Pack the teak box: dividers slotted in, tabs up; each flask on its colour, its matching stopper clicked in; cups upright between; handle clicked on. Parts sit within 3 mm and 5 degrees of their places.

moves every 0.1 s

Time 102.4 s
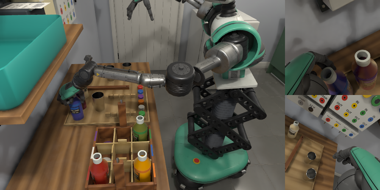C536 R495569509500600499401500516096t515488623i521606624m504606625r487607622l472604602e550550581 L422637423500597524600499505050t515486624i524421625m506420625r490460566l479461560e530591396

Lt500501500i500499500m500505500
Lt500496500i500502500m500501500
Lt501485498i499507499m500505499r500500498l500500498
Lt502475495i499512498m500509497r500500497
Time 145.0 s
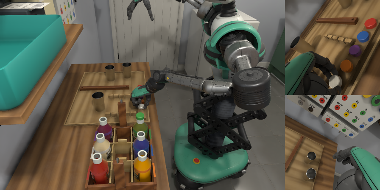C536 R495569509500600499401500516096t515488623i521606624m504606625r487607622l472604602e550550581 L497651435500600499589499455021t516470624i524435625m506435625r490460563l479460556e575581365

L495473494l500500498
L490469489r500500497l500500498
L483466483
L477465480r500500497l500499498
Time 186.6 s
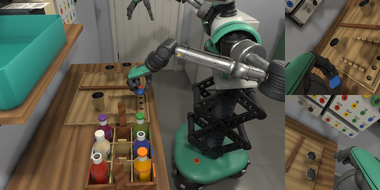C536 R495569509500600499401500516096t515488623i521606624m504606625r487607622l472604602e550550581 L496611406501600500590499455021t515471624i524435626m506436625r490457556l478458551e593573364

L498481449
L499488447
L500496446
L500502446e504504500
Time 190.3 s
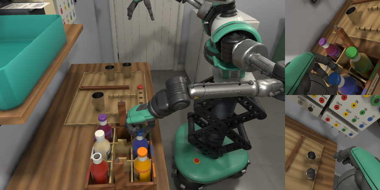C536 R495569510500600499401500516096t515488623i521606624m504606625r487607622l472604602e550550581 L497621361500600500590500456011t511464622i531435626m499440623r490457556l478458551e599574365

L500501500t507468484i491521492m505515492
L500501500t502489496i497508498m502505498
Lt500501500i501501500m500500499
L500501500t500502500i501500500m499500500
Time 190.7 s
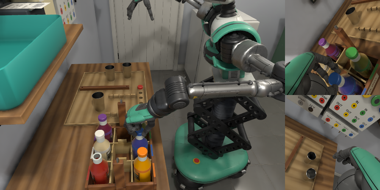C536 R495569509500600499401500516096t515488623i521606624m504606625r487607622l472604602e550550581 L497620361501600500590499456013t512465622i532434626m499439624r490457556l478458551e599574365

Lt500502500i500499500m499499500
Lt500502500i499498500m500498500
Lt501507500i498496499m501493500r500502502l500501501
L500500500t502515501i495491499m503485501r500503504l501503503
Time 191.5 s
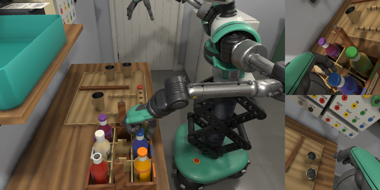C536 R495569509500600499401500516096t515488623i521606624m504606625r487607622l472604602e550550581 L497621361501600500590499456042t514480624i525424625m505422625r490459563l479461556e599574365

Li499502500r500500502l500501502
L500499500l500500502
L500498500r500500502l500500502
L500498500
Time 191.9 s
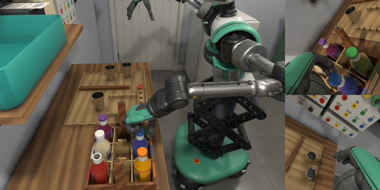C536 R495569509500600499401500516096t515488623i521606624m504606625r487607622l472604602e550550581 L497620361501600500590499456040t514480624i524426625m506425625r490459565l478461559e599574365

hold
hold
L499499502t501498500i500502500m500502500
L498498503t501495500i500504500m500504500
L498498503m500504500
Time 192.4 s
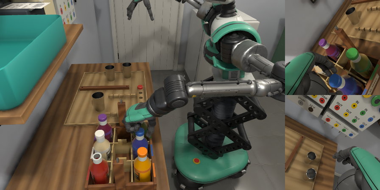C536 R495569509500600499401500516096t515488623i521606624m504606625r487607622l472604602e550550581 L497620362501600500590499456037t515479624i524428625m506427625r490459566l478461559e598574365

Lt500496500i500504500m500504500
L500500500t500496500i500504500m500504500
Lt500496500i500504500m500504500
Lt500496500i500504500m500504500
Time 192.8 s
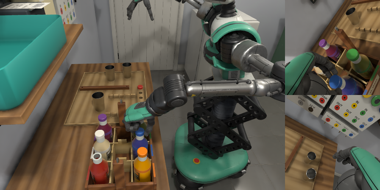C536 R495569509500600499401500516096t515488623i521606624m504606625r487607622l472604602e550550581 L496620362501600500590499456028t515475624i524432625m506431625r490459566l478461559e598574365

Lt500496500i500504500m500504500
Lt500496500i500499500m500504500
Lt500497499i499501500m500501500
Lt501489497i499505499m500504498r500500498l501499499
Lt501483495i499509498m500507497r500500497l501499497
Lt501485496
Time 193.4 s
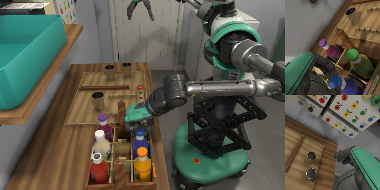C536 R495569509500600499401500516096t515488623i521606624m504606625r487607622l472604602e550550581 L496620362501600500590499456021t516471624i524434625m506434625r490459564l479460558e598574365

L500497500t501483495i499509498m499508497r500500497
L500494500t501482494i498509497m499509496r500500497l500500498
Lt502479493i498512497m499511496l500500498
Lt502477492i498513496m500512496r500500497l500499498
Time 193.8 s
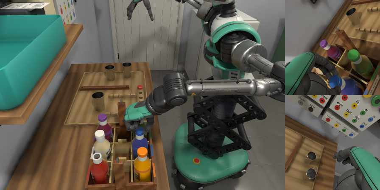C536 R495569509500600499401500516096t515488623i521606624m504606625r487607622l472604602e550550581 L496618362502600500590498456020t515470624i524434625m506435625r490459561l479460555e598574365

Lt503474490i498514495m500513495l500499498
Li498514495r500499497l500499498
Lt503473489i498515495m500514494l500499498
L501498500l500499498
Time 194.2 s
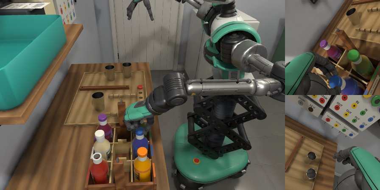C536 R495569509500600499401500516096t515488623i521606624m504606625r487607622l472604602e550550581 L496618362501600500590498456020t515470624i524435625m506435625r490459558l478459552e598574365

L502498500r499499498
L503498500
L502499500
L501500500
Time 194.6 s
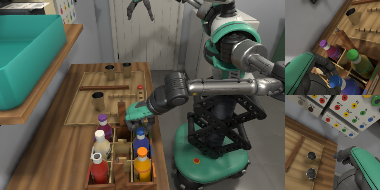C536 R495569509500600499401500516096t515488623i521606624m504606625r487607622l472604602e550550581 L497618362501600500590499456020t515470624i524435625m506435625r490458556l478458551e599574365

L500500500
L500501500
L500502500t503474491i497514496r500499500
L500502501t501487496i499507498m500507497
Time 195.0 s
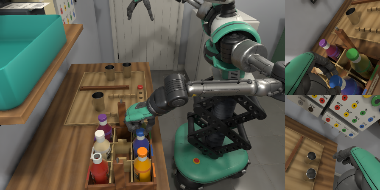C536 R495569509500600499401500516096t515488623i521606624m504606625r487607622l472604602e550550581 L497619362501600500590498456020t515470624i524435625m506435625r490458556l478458551e598574365

Lt500500499i501500500m500500501r500501500
L501501500t500501500i500499500m500499500r500501500
Lt500501500i500498500m500498500
L500500500t500501500i499497500m500497500
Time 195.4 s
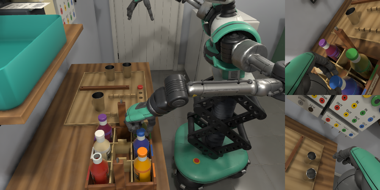C536 R495569509500600499401500516096t515488623i521606624m504606625r487607622l472604602e550550581 L497619362501600500590499456024t515473624i525434625m506434626r490458556l478458551e599574365

Lt500502500i500496500m500496500
Lt500509500i500492500m500492500r500501502l500500502
Lt500510500i500494500m500494500r500501506l501502505
Lt500509500r500501505l500501503
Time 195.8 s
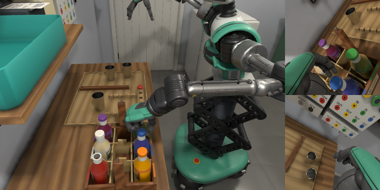C536 R495569509500600499401500516096t515488623i521606624m504606625r487607622l472604602e550550581 L497620362501600500590499456038t515479624i524427625m506427625r490459558l478459553e598574365

Lt500502500i499499500l501502505
Lr500500502l500501504
Lt500498500r500500502
Lr500500502
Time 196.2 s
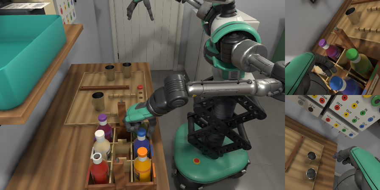C536 R495569509500600499401500516096t515488623i521606624m504606625r487607622l472604602e550550581 L497620362501600500590499456041t515482624i524426625m506426625r490460563l478461559e598574365

Lr500500502l501500501
Lr500500502
Lr500500502
hold
L501496500r500500501
L501489500
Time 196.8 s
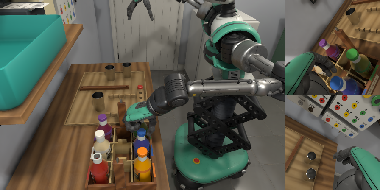C536 R495569509500600499401500516096t515488623i521606624m504606625r487607622l472604602e550550581 L497618362501600500590498456041t515481624i523426625m506426625r490460566l479461559e599574365

L500486504
L500488512
L501489521
L501487529e503501500
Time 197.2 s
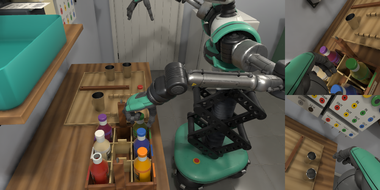C536 R495569509500600499401500516096t515488623i521606624m504606625r487607622l472604602e550550581 L497613368501600499590498456041t515481624i523426625m506426625r490460566l479461559e599573365

L501487537
L501489545
L502495550500501500500
L501501552500502500500
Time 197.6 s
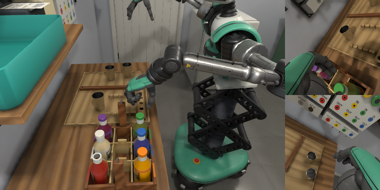C536 R495569509500600499401500516096t515488623i521606624m504606625r487607622l472604602e550550581 L497610388501600499589498455041t515481624i523426625m506426625r490460566l479461559e599573365

L500508552501505500500
L500515550501508500500
L500519549500510500500
L500521548500511500500
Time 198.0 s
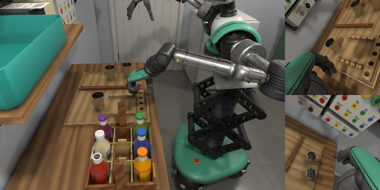C536 R495569509500600499401500516096t515488623i521606624m504606625r487607622l472604602e550550581 L496616410501600499583498444041t515481624i523426625m506426625r490460566l479461559e594573364

L501520549501511500500
L501517550501512500500
L502514551500513500500
L501512551500513501500
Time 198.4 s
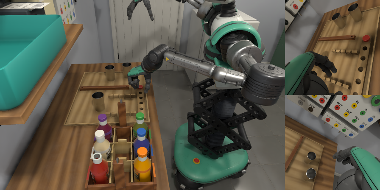C536 R495569509500600499401500516096t515488623i521606624m504606625r487607622l472604602e550550581 L496623428501600499573498432041t515481624i523426625m506426625r490460566l479461559e582576364

L501512551500513501500
L501513551501512500500
L501516550501512500500
L500518549500511500500i500499500m500499500e460515516
